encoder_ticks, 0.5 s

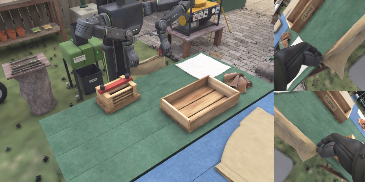R joints 114 42 -126 144 63 -69 106, 337 -121 97, -29 -1 -96, 96 2 -29, 0, tips 16 44 100, 20 54 107, 3 42 103, -10 41 102, -23 43 92. L joints 109 46 -121 141 63 -68 92, 353 124 97, -29 4 -96, -95 14 29, 0, tips 17 -46 100, 18 -54 106, 4 -37 100, -10 -41 102, -24 -43 92. Torso joints 681. Base. Camera 1427 -841 858, -66 44 -60, 59 80 -6
3339,2523,616,3689,2762,1264,3252,0,16,44,100,20,54,107,3,42,103,-10,41,102,-23,43,92,3290,2573,668,3654,2769,1272,3090,0,17,-46,100,18,-54,106,4,-37,100,-10,-41,102,-24,-43,92,681,0,0,2048

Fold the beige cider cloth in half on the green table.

3339,2524,616,3689,2763,1265,3252,0,22,80,65,15,17,86,4,31,97,-10,41,102,-23,43,92,3290,2573,668,3653,2770,1273,3089,0,22,-79,65,16,-18,87,4,-32,96,-10,-41,102,-24,-43,92,681,0,0,2048
